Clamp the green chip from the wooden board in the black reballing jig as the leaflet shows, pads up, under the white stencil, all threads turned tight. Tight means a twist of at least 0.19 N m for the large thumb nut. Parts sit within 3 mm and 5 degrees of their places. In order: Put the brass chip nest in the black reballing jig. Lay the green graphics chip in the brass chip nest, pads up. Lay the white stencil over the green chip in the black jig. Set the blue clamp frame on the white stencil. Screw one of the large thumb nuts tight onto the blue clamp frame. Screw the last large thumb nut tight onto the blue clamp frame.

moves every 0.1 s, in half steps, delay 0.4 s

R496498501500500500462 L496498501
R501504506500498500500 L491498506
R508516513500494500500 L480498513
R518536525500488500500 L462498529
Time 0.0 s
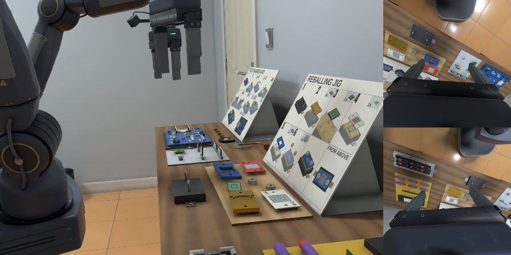C511 R494507420500600500452500587110e416457412 L482515515500600500452500588110e406463534

R529558540500484500500 L444498544
R538572548500480498500 L434498554
R543580552500478498500 L430500554
R543582554500480500500 L439500545
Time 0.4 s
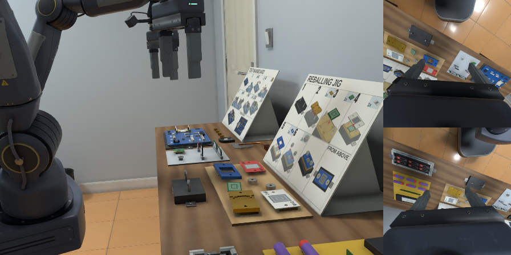C511 R496509422500600500449500586081e418457412 L479515517500600500452500588110e404462535

R546584555500480500500 L449498537
R545582553502478498500 L462498529
R540574548502478498500 L477498518
R533562541500480498500 L485498509
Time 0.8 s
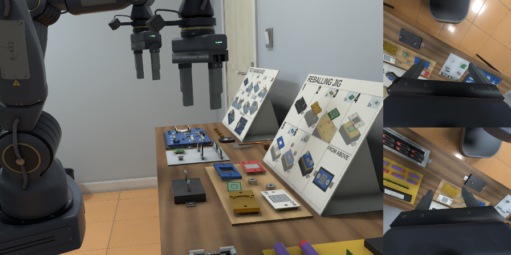C511 R505526432499600500436500577072e428458413 L466515528500600500452500587110e390458542

R528550534500480498500
R518536525502482498500
R511522514502486500500
R503508506500492500500
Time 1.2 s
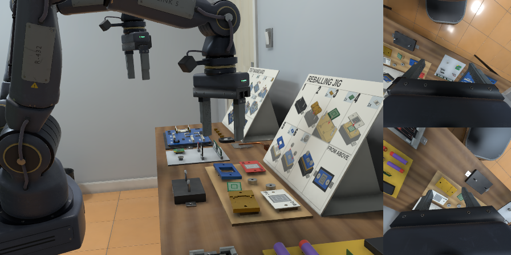C511 R514542442499600500426499567072e443461416 L459515533500600500452500588110e382457546

R500502502
hold
R498498500
hold
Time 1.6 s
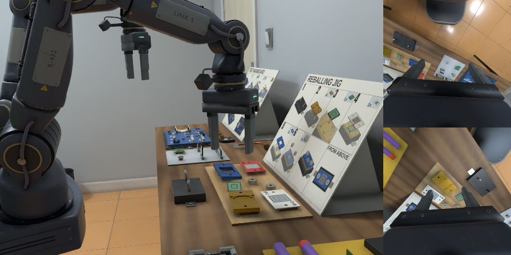C511 R519551448499600500418499557072e451464418 L459515534500600500452500588110e381456546

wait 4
R496496501 L496498501
L494498501
hold
hold
R498500500500498500500 L498498500
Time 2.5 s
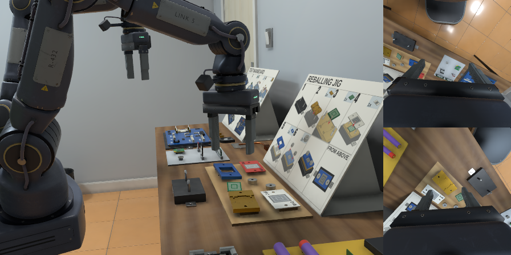C511 R519551448500600500417500556072e452464419 L459515534500600500452500588110e381456546

R503508504500492500500
R507520507500486500500
R516540512500474500500
R520558513500464498500
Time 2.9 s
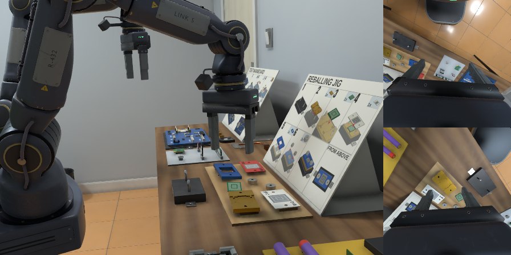C511 R519551448500600500417500556072e452464418 L458515534500600500452500588110e381456546

R516566512500460498500
R510564509500460500500
R503556504500460500500
R500546500500460500500
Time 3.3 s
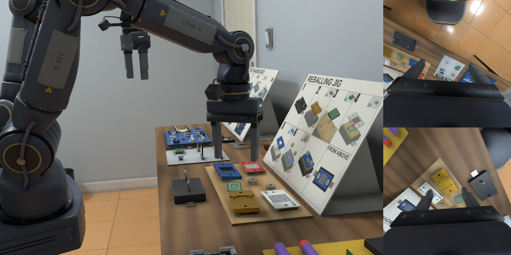C511 R522558450499600500410499543072e456466419 L458515534500600500452500588110e381456546

R498530500502468498500
R498518500502478498500
R498506500500488500500
hold
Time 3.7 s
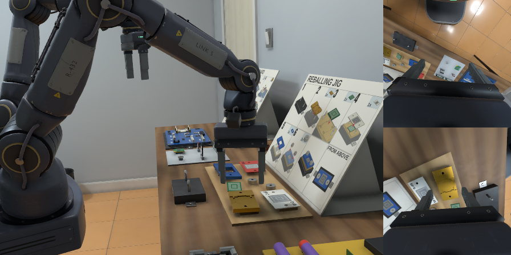C511 R524571451499600500401499513072e464471420 L459515534500600500452500588110e381456546

hold
hold
hold
hold
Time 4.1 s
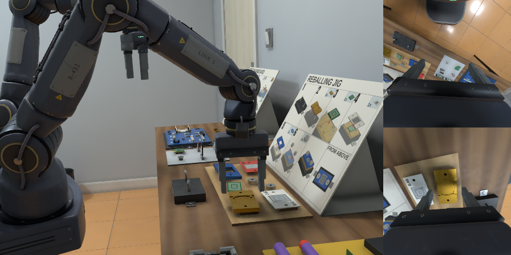C511 R524575451500600500400500499072e466473420 L458514534500600500452500588110e381456546

hold
R498506500
R498516500
R498524498
R498524498
R498518500
R498512500
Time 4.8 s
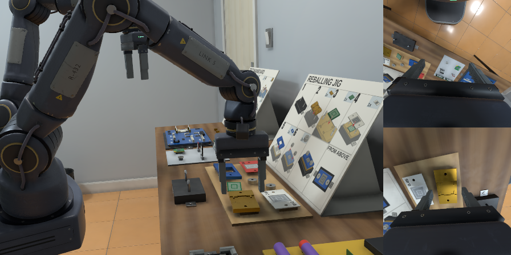C511 R524576451499600500400499499072e467473420 L458515534500600500452500588110e381456546

R498504500
hold
R498498500500498498460
R498498500500498498460
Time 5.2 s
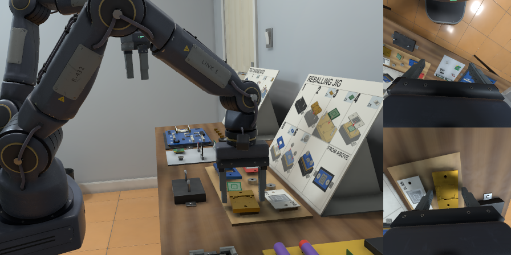C511 R524581451499600500400499499072e469475420 L458515534500600500452500588110e381456546

R498498500500500500460
R498496502500502500460
R498498500500500500460
R498498500500500500490
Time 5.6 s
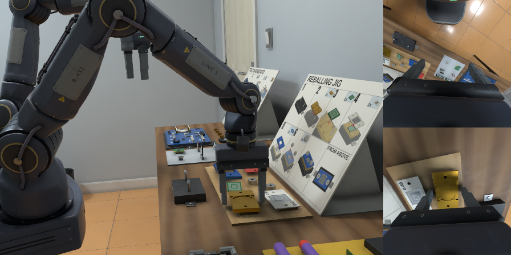C511 R524581451500600500400500498072e469475420 L458515534500600500452500588110e381456546

R498496500500500500490
R498482500500500500490
R496464501500498500500
R491444506
R482434515500496500500
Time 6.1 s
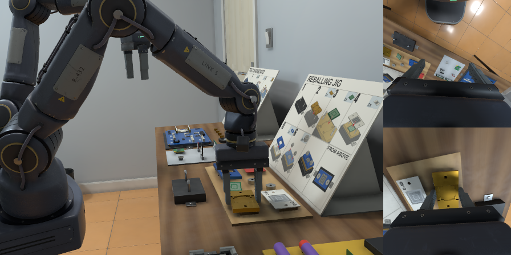C511 R524581451500600500400500499056e469475420 L458515534500600500452500588110e381456546

R459448533500496500500
R436474551500496500500
R423490562500496500500
R419496564500496500500
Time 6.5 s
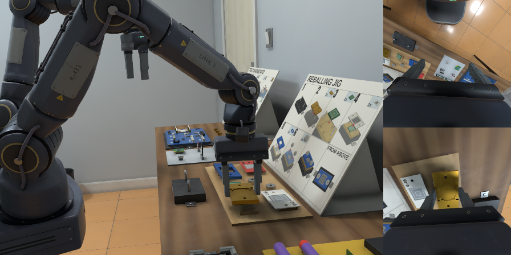C511 R523575451500600500400500498056e466473420 L459515534500600500452500588110e381456546

R419498564500496500500
R425496559500496500500
R435498549500496500500
R450500539500496502500
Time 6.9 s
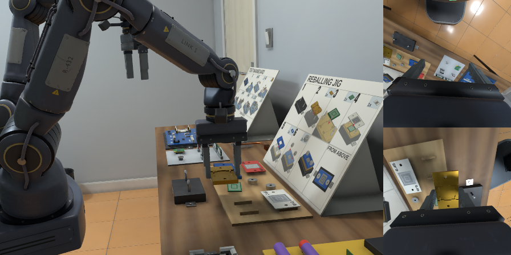C511 R512568462500600500400500495056e459467421 L458515534500600500452500588110e381456546

R469506523502496502500
R486510511
R494506503500498500500
R498500500
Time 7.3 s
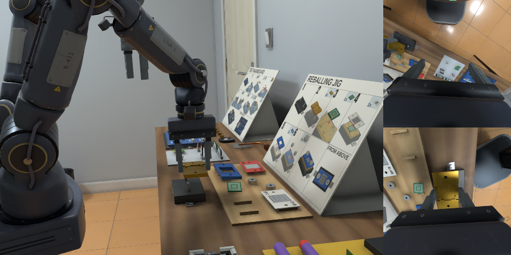C511 R496569474500600499400500492056e456465425 L458514534500600500452500588110e381456546

hold
hold
hold
hold
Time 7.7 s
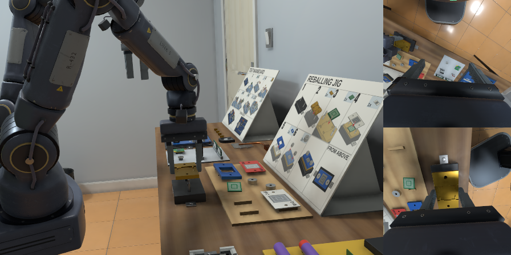C511 R492571478500600500401500489056e457465426 L458515534500600500452500588110e381456546

hold
R500498498
R501500496
hold
R500500498
R498502500
R498504500
R498506500
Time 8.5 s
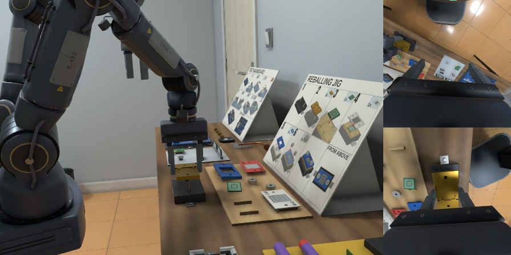C511 R493571477500600500401500489056e457465426 L458515534500600500452500588110e381456546

R498506500
R496506503
R496506503
R498502500
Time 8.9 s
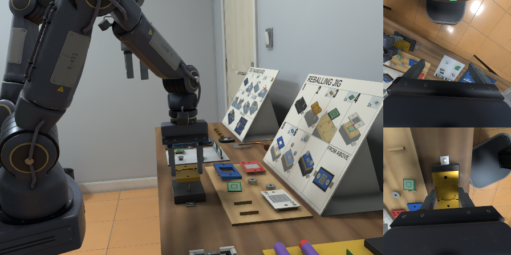C511 R493572477500600500401500489056e458465426 L458515534500600500452500588110e381456546

R499500496
R497498496e503504493
R494498501
R498498502
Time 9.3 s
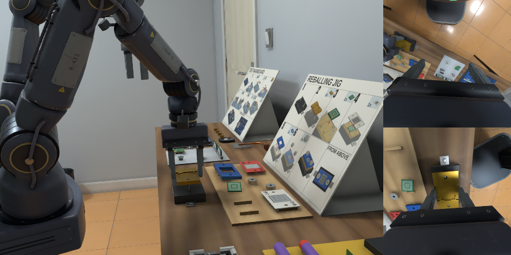C511 R493574477500600500401500489056e459466427 L458515534500600500452500588110e381456546

R502498502
R500498500
R498500500
hold
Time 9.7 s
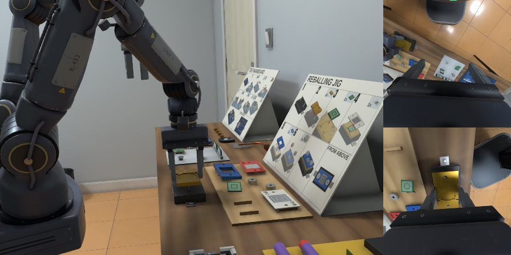C511 R493575477500600500401500489056e459466426 L458515534500600500452500588110e381457546

hold
hold
R498504500
R498514500
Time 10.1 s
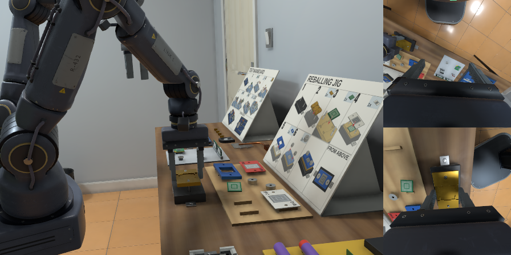C511 R493575477500600500401500489056e460467426 L458515534500600500452500588110e381456546

R498518500
R498516500500500500510
R498508500
hold
hold
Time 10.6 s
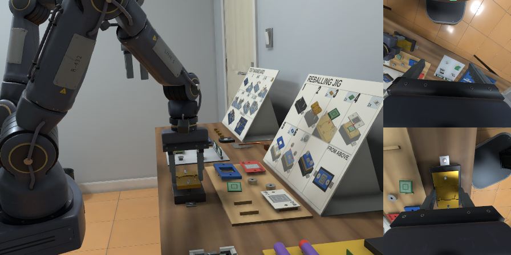C511 R493576477500600500401500489056e461467427 L458514534500600500452500588110e381456546

hold
hold
R498496498
R498484498500502500500
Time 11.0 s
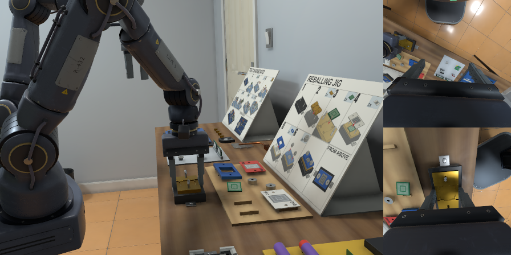C511 R493579477500600500401500489057e462468428 L458515534500600500452500588110e381456546

R500470500502504500500
R512456500504504501500
R528450495505506503484
R557468490505506503500
R583490488505506503500
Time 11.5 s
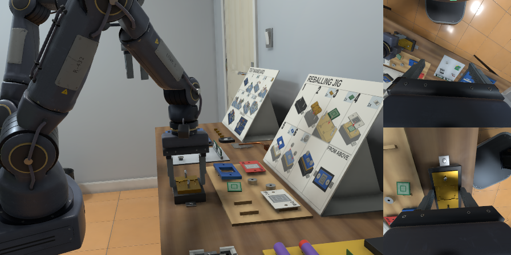C511 R493578477499600500401499490066e461468427 L458515534500600500452500588110e381456546

R593504486505506505500
R587506487505508503500
R569512488504508501500
R549520492504506501500
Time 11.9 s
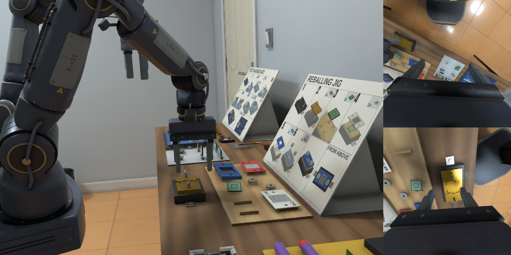C511 R500569476498600503400498494066e459467424 L458514534500600500452500588110e381456546

R526520498504504501500
R508516501502504502500
R500508500
hold
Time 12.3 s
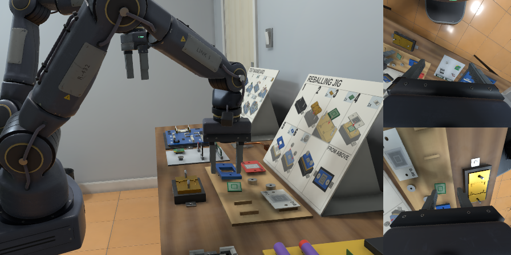C511 R518571473495600507400495499050e469474425 L458515534500600500452500588110e381456546

hold
hold
hold
R497506505500500498500
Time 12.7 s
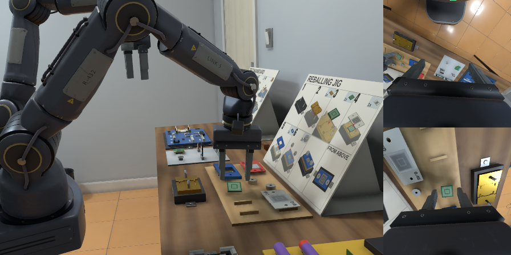C511 R522575473493599509400493502050e473477426 L458515534500600500452500588110e381456546

R497516507
R497522509499500496500
R498524511
R497520509
R497514505
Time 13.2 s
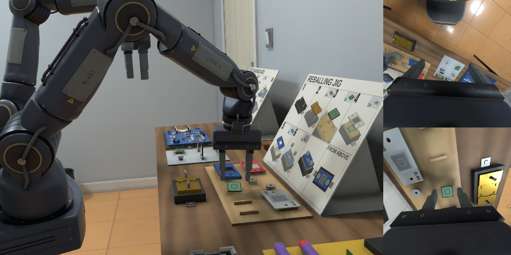C511 R522576473494599509400494502050e473477426 L458515534500600500452500588110e381456546

hold
hold
hold
R498498500500500500460
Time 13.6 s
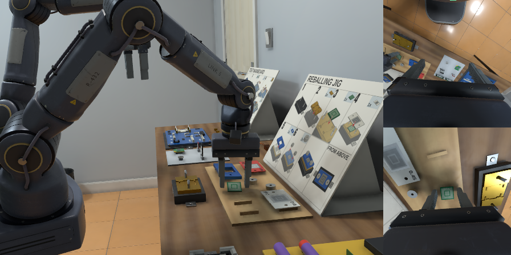C511 R522581475495600509400495502050e475479428 L458515534500600500452500588110e381456546

R498498500500500500460
R498498500500500498460
hold
R498498500500500500460
hold
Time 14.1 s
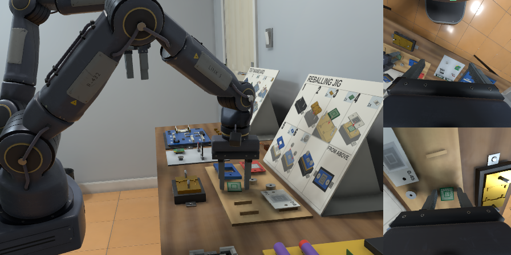C511 R522582475495600509400495502050e475479428 L458515534500600500452500588110e381456546

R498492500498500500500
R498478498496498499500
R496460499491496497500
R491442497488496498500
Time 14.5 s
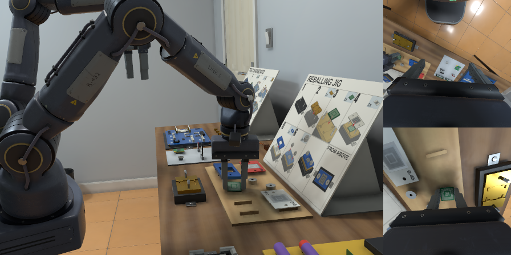C511 R522582475496600509400496502034e475479428 L458515534500600500452500588110e381456546

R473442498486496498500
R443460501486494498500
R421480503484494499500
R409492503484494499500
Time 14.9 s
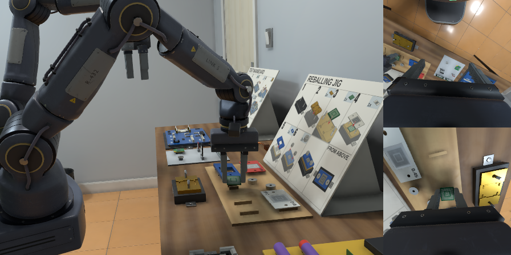C511 R521576475497600504400497500034e473477428 L458515534500600500452500588110e381456546

R411498503484494499500
R419502503485494496500
R440510502485494496500
R465526500486494498500
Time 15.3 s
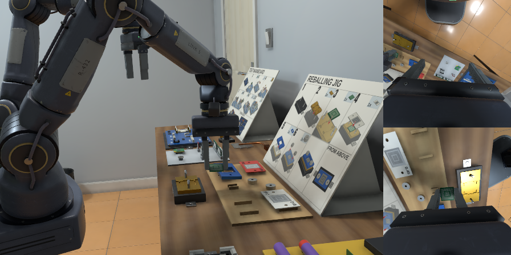C511 R511569475498600494400498497034e466470430 L458515534500600500452500588110e381456546

R484532499486496498500
R493524497489496498500
R498514498
R500504498498500498500
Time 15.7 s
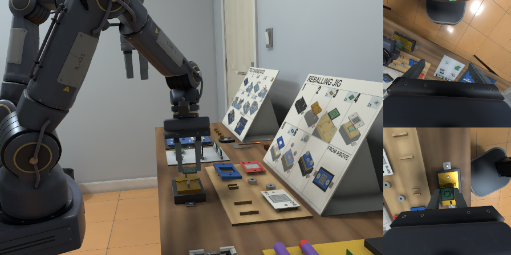C511 R494570476501598481400500492034e460466433 L458514534500600500452500588110e381456546

hold
R498498500
hold
hold
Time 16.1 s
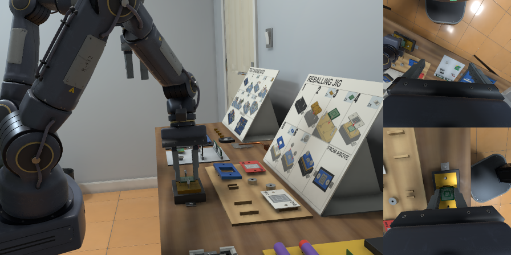C511 R493575476502597475401500490034e463468437 L458515534500600500452500588110e381456546

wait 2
R498504500500498500500
R500508500
R500506500
R498504500
R498502500
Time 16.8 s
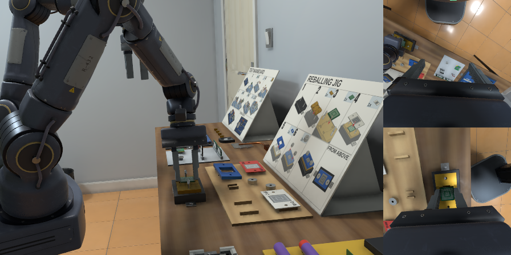C511 R493575476503597474401500490034e463468438 L458515534500600500452500588110e381456546

R498502500
R498502500
R498502498
hold
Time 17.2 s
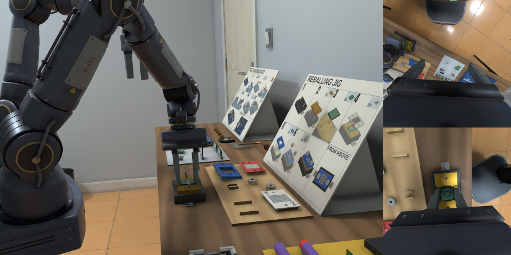C511 R493577476503597474401500489034e464469438 L458515534500600500452500588110e381456546

hold
hold
R500502498500500500510
hold
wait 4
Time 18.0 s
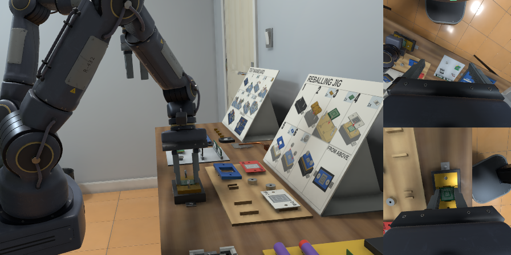C511 R493577476503597474401500489034e465469439 L458515534500600500452500588110e381456546

R496486499502500500500
R500470498504500501500
R515456493506498501500
R536454484508498501528
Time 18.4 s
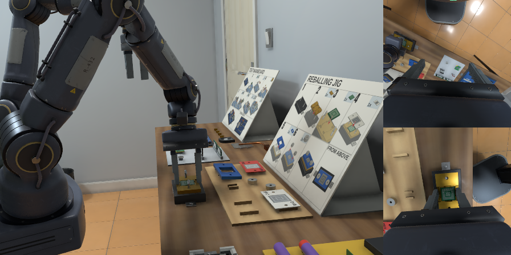C511 R493577476503597474401500489044e465469438 L458515534500600500452500588110e381456546

R562472473510500500500
R583494464511500502500
R595504460509498503500
R598506457508498501500e537528480
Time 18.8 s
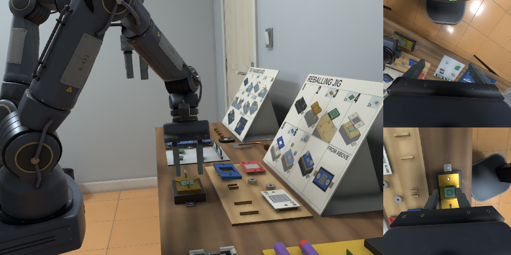C511 R496571475503598478401500488044e462467435 L458515534500600500452500588110e381457546

R594504458510500500500
R594504458510500500500
R593504460510498500500
R587506463510498498500
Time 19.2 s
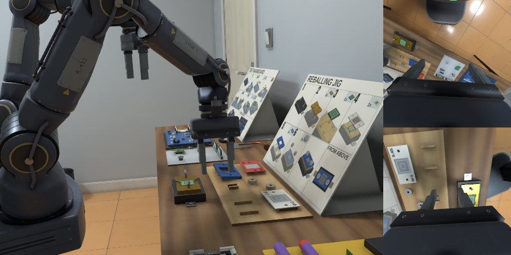C511 R514569467501599485401499487061e464469430 L458515534500600500452500588110e381457546

R572512470510500498500
R551518479508500501500
R527520491508500501500
R510518498506500499500
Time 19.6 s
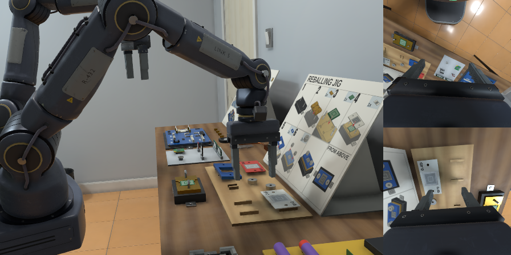C511 R535570458500600493401499486072e473477426 L458515534500600500452500588110e381456546

R500508500
hold
hold
hold
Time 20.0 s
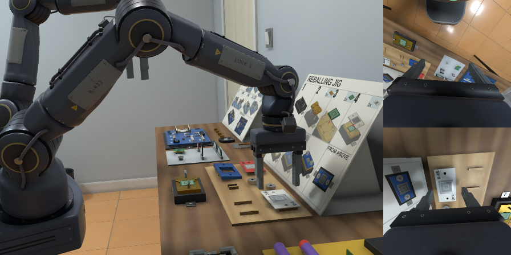C511 R544575454499600499401499486072e479484424 L459515534500600500452500588110e381456546

hold
R498506500
R500516500
R500522498
R500524498
R498518498
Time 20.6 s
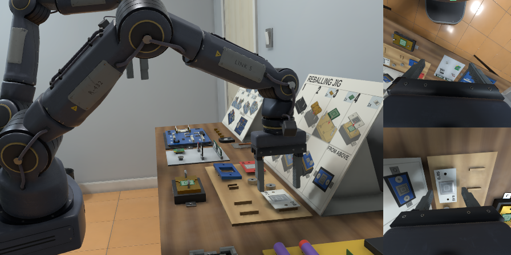C511 R545576454500600500401500486072e479485424 L458515534500600500452500588110e381456546

R498512500
hold
hold
R498498498500498500460
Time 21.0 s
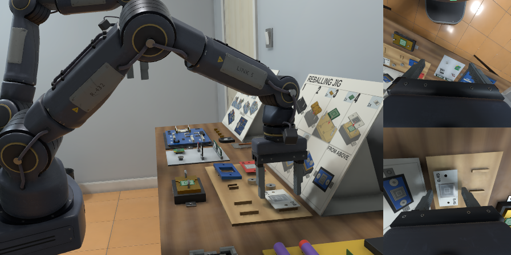C511 R545580453500600500401500486072e481487424 L458515534500600500452500588110e381456546

R498498500500498500460
R498498500500500500460
hold
hold
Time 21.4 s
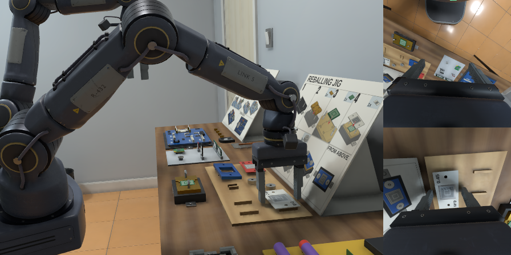C511 R545582453500600500401500486072e482487424 L458515534500600500452500588110e381456546

R498498500500500500460
R498498500500500500490
R498498500500500500490
R498494500500500498490
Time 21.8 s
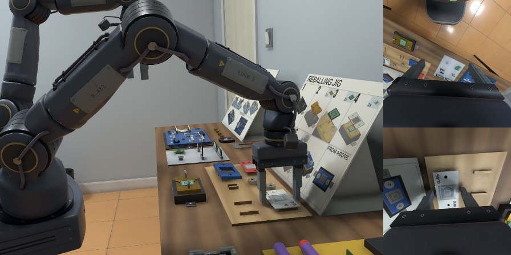C511 R545582453500600500401500486060e482487424 L458515534500600500452500588110e381456546

R498480500
R496464501500500500500
R487444506
R474434513500502500500
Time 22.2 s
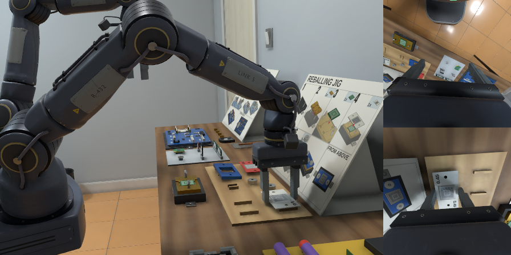C511 R545582453499600500401499486055e482487424 L458515534500600500452500588110e381456546

R443454526
R417480536
R404494542
R398496543
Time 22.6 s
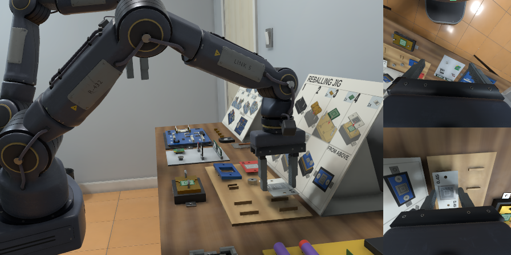C511 R543573454500600500401500486055e479484424 L459515534500600500452500588110e381456546

R398498543500502502500
R396498546
R400498545
R405498540500502500500
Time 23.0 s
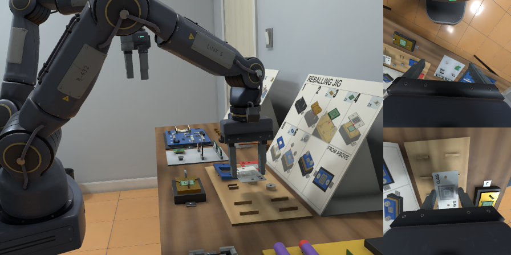C511 R526569462500600500401500487055e469474423 L458514534500600500452500588110e381456546

R418500534
R436500527
R460506517
R481512509
